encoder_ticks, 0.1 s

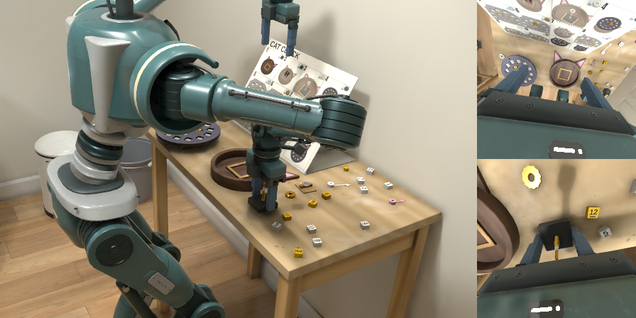R joints 92 56 -123 136 -113 68 -94, 286 -205 805, 1 0 -100, -4 -100 0, 55. L joints 116 17 -96 79 -66 97 -117, 477 43 1105, 0 0 -100, 0 -100 0, 105. Torso joints 362. Base. Camera -382 -1105 1519, 48 74 -47, 85 -53 4
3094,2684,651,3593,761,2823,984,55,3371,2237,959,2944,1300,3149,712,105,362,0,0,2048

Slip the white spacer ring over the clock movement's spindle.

3138,2648,703,3605,846,2862,997,47,3353,2316,941,3050,1280,3113,768,65,362,0,0,2048
